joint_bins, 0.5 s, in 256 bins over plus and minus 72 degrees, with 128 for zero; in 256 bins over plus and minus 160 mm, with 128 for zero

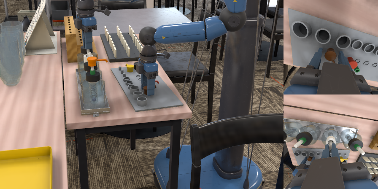R joints -24 29 70 0 -99 6, 563 0 183, 0 0 -100, 31 -95 0, 10. L joints -17 -12 94 0 -82 27, 339 136 27, 0 0 -100, 17 -99 0, 54. Torso joints 828. Base. Camera 664 1560 697, -19 -88 -43, -98 20 1

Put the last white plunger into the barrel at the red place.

128 128 126 128 130 129 135 128 128 128 128 128 128 65 128 128 128 128
